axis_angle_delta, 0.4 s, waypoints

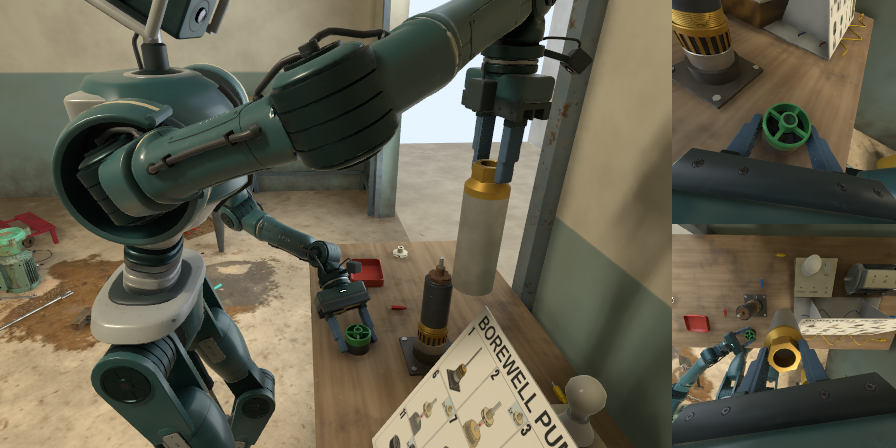R 509 -209 451, 0 0 -100, 25 -97 0, 40. L 361 -36 15, 31 -76 -58, -93 -38 0, 60. Base. Camera 268 -746 633, 6 90 -44, 100 -6 1

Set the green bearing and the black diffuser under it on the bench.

right position: -0.1 0.0 0.3; gripper: 0.0
left position: -0.1 0.1 0.4; rotation: 0.95 -0.31 0.08 0.1; gripper: 7.0
base: 0.0 0.0 0.0
